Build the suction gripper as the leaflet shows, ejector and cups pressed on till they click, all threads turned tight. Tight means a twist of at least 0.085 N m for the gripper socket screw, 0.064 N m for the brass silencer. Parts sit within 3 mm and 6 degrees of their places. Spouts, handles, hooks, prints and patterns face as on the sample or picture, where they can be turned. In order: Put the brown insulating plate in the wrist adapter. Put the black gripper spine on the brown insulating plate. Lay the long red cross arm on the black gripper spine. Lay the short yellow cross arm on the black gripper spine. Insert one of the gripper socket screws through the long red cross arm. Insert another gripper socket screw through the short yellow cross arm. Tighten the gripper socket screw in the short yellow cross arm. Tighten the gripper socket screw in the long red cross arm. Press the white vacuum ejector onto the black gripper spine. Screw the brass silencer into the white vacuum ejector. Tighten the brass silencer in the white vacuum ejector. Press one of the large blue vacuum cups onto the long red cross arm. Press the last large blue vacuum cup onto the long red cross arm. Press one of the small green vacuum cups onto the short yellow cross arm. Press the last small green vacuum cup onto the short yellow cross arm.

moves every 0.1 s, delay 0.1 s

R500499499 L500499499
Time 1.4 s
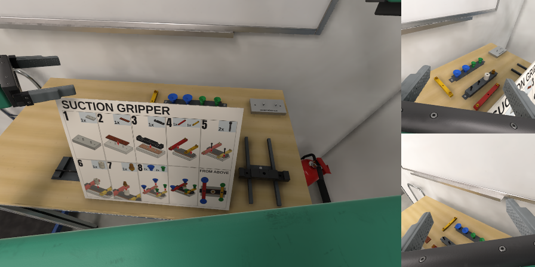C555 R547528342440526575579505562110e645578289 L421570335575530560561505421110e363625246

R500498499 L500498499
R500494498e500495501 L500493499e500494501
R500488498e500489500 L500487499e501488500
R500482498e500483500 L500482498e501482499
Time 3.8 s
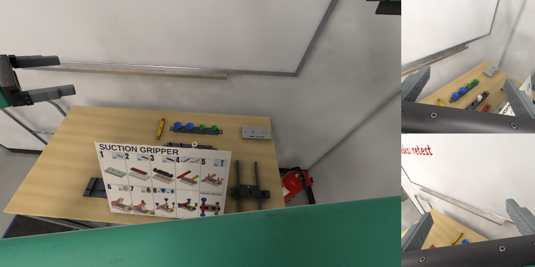C555 R547528342439527575579505562110e646578289 L421570335575530560561505421110e363625246

hold
hold
hold
hold
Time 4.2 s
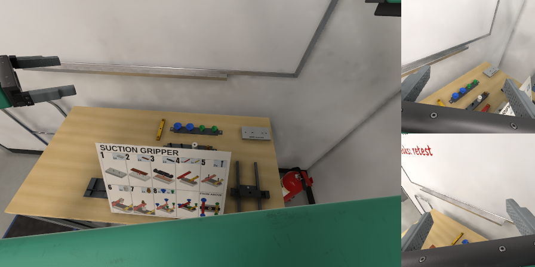C555 R547528342439527575579505562110e646578289 L421570335575530560561505421110e363625246

B500501499
L500499498 B501503492
R500499499 B504508481
B506514469
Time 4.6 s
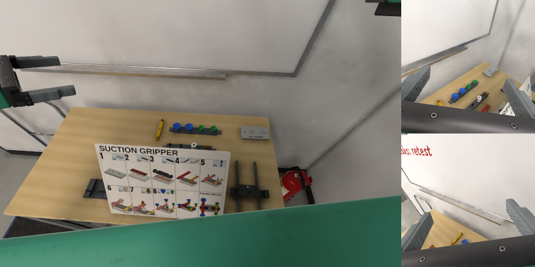C555 R547528342439526575579505562110e645578291 L420570335575530560561505421110e362625245

B508519458
B511523447
B513526438
B514529431
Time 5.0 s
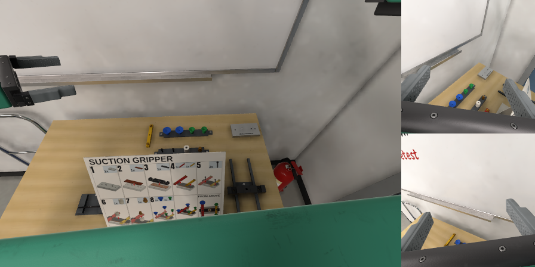C555 R547528342439527575579505562110e645578292 L421570335575530560561505421110e364625242

B515531426
B517533422
B517534421
B516533422
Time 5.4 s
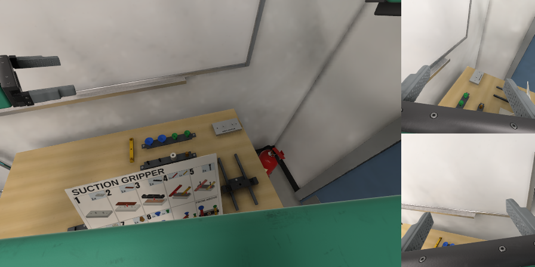C555 R547528342439527575579505562110e645578293 L421570335575530559561505421110e364625242

B516532424
B515530429
B513528435
B511524442
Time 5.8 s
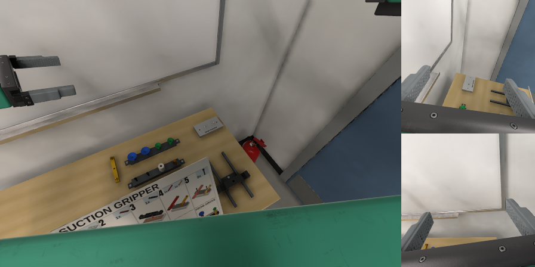C555 R547528342439527575579505562110e646578289 L421570335575530559561505421110e363625246

B510520452
B508516463
B505511475
B502506486
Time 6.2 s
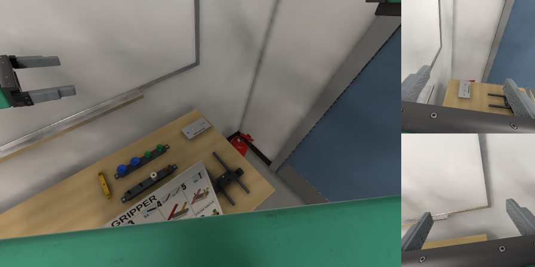C556 R547528342440527575579505562110e646578289 L421570335575530559561505421110e363625245

hold
hold
hold
hold
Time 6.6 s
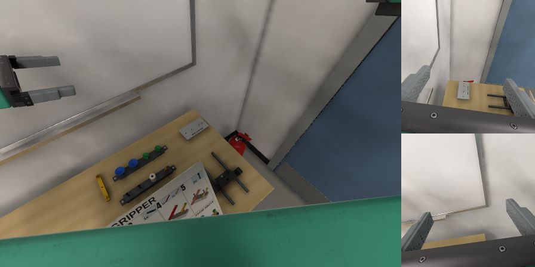C555 R547528342439526575579505562110e645578289 L421570335575530560561505421110e362625246

hold
hold
hold
hold
hold
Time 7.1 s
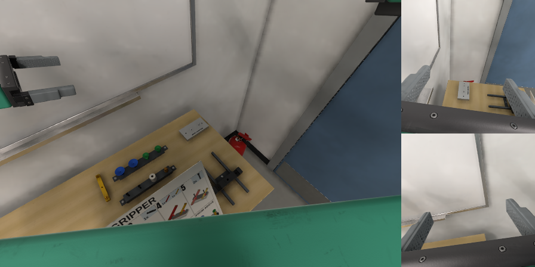C555 R547528342439527575579505562110e646578289 L421570335575530560561505421110e363625246

hold
L499505495500500500460
L497513490499500501460
L493526482498500503460
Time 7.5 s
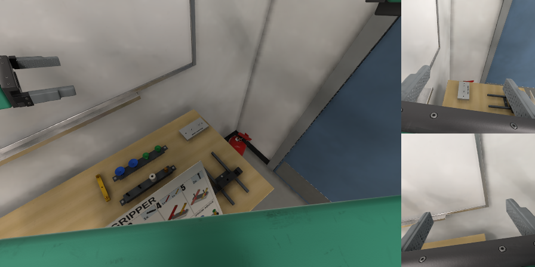C555 R547528342439527575579505562110e645578289 L420572333574531559561505421087e363626243

L489536475496500505469
L485543470494500507500
L482546469492499509500e507508455
L482548468492499510500
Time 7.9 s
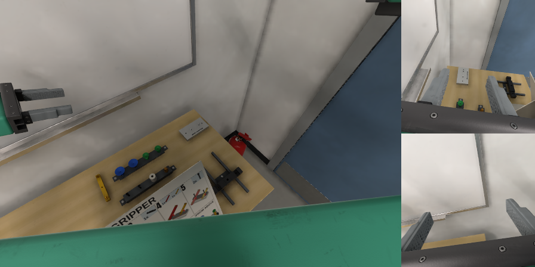C555 R547528342439527575579505562110e646578289 L415587324571540557561505421056e366631225

L482548469491500511500
L483548468491500511500
L485548467491500510500
L487548467492500510500
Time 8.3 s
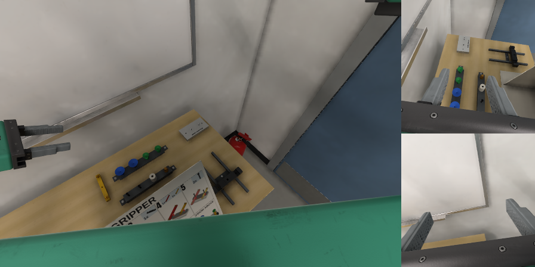C555 R547528342439527575579505562110e645578289 L407611309563559551561504421056e371632205

L487548466492500510500
L489548466491499510500
L492548465491499510500e519496462
L494548465491500511500e520495463
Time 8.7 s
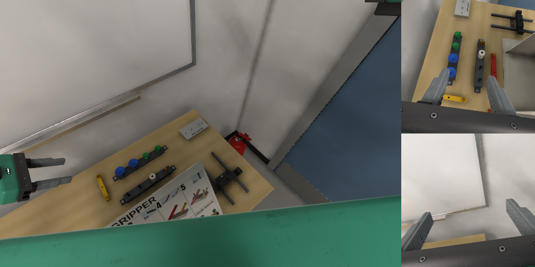C555 R547528342439527575579505562110e645578289 L403629296554572544561503421056e379631187

L496548465491500511500
L499547465491500510500
L501547465491499510500
L504547465492499510500
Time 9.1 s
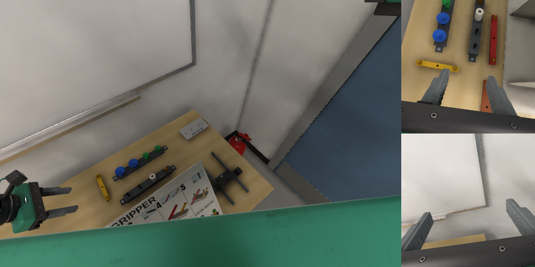C555 R547528342439527575579505562110e645578289 L401650282543584534561501421056e388627172

L506547466492500510500
L508544468493500508500
L509540472494500506500e523495481
L508530481496499504500
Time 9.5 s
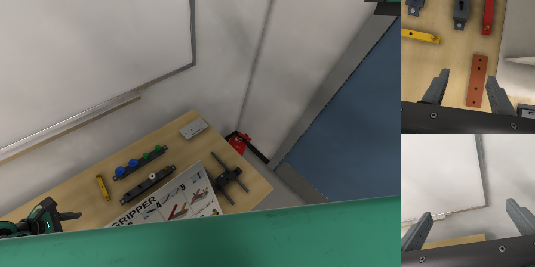C555 R547528342439527575579505562110e645578289 L405671266530592523561500421056e398623161

L505519490
L502509495
L500503498
hold
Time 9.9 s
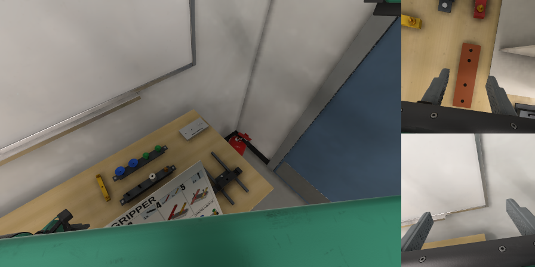C555 R547528342439527575579505562110e645578289 L406677264528593522562500421056e401623160

hold
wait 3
L500499498
hold
hold
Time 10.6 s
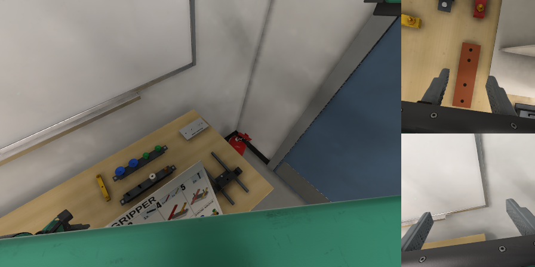C555 R547528342439527575579505562110e645578289 L406677264529593522562500421056e401623159

hold
L500504499
L501509500
L501516500
L501520501
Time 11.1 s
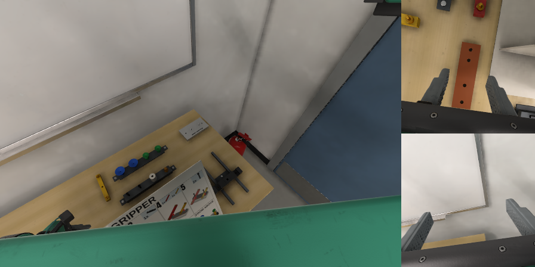C555 R547528342439527575579505562110e645578289 L407679264529593522562500421056e402624160

L501519500
L500515499500500501500
L500511499
L500507499
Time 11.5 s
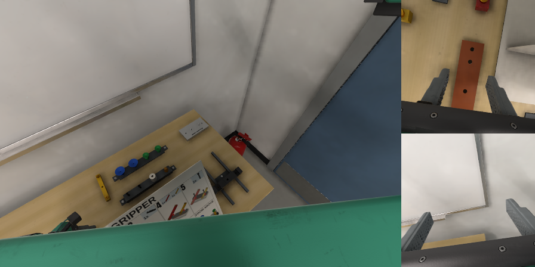C555 R547528342439527575579505562110e645578289 L407687264528593522562500421056e403626161

L499504499
hold
hold
L500499499500500500468
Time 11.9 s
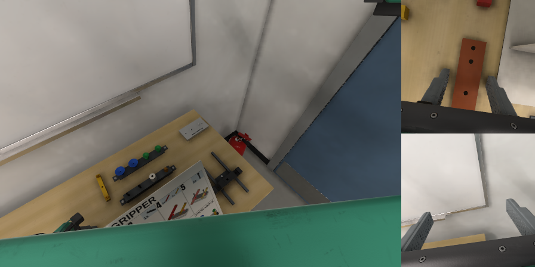C555 R547528342439527575579505562110e645578289 L407689264528594522562500421056e403626161

hold
hold
hold
hold
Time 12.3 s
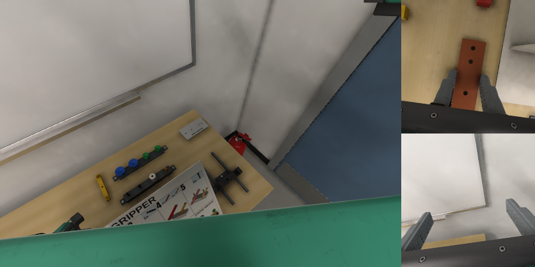C555 R547528342439527575579505562110e645578289 L407689264528594522562500421035e403626161

hold
L499494501
L498487504499500501500
L496478513498500503500e488509515
L494471522496500505500e481516528
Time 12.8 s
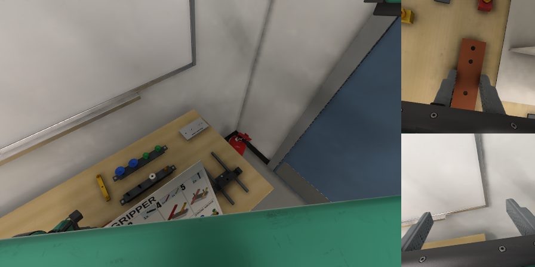C555 R547528342439526575579505562110e645578290 L406684267526594520562500421035e400627164

L497467531495501507500e474521542
L502467537494501507500e471524555
L508469541494500507500e463519564
L512471542495500507500e451506571
